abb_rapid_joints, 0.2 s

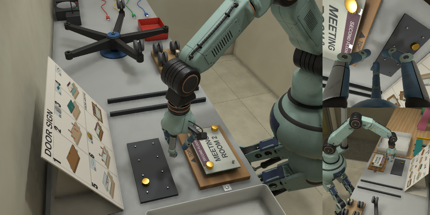R joints -43 31 87 -9 55 26, 388 367 78, -1 -1 -100, 93 36 -1, 30, tips 0 -23 146, 20 11 146, -20 12 147. Torso joints 189. Base. Camera 330 965 724, 14 -76 -64, -98 -18 1
MoveAbsJ [-42.5,30.7,87.3,-8.8,55.3,26.1], vmax, fine, tool0;
g_MoveTo 30.0;
Set_thumb [0.0,-22.9,146.2];
Set_index [19.8,11.5,146.5];
Set_middle [-20.1,11.5,146.6];
Set_torso [188.8];
Set_base [0.0,0.0,0.0];

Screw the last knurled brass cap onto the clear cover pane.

MoveAbsJ [-43.0,37.1,76.3,-8.2,59.3,3.2], vmax, fine, tool0;
g_MoveTo 30.2;
Set_thumb [0.0,-23.0,146.2];
Set_index [19.1,11.8,146.5];
Set_middle [-19.5,10.9,146.6];
Set_base [-0.2,0.1,0.0];
